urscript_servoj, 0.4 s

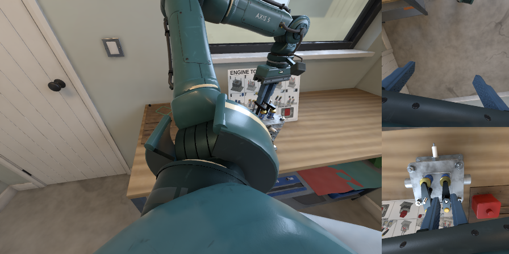R joints 151 41 46 105 -129 -76 -100, -123 -567 225, 0 0 -100, 85 52 0, 20. L joints 114 18 -99 80 -67 93 -119, 488 53 225, 0 0 -100, 0 100 0, 110. Torso joints 366. Base. Head -77 40. Camera 48 -83 454, 17 -75 -64, -98 -22 0
servoj([2.6351, 0.7216, 0.8013, 1.8264, -2.2567, -1.3247, -1.7448]) # right
rq_move(208) # right
servoj([1.9891, 0.3113, -1.7272, 1.3964, -1.1759, 1.6188, -2.0779]) # left
rq_move(0) # left
set_torso([0.366])
set_base([0.000, 0.000, 0.0000])
set_head([-1.3508, 0.6966])

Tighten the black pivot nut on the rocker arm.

servoj([2.6361, 0.7230, 0.8004, 1.8258, -2.2558, -1.3251, -1.7459]) # right
rq_move(233) # right
servoj([1.9898, 0.3115, -1.7269, 1.3981, -1.1759, 1.6186, -2.0763]) # left
set_base([0.000, 0.000, -0.0003])
set_head([-1.3479, 0.6965])
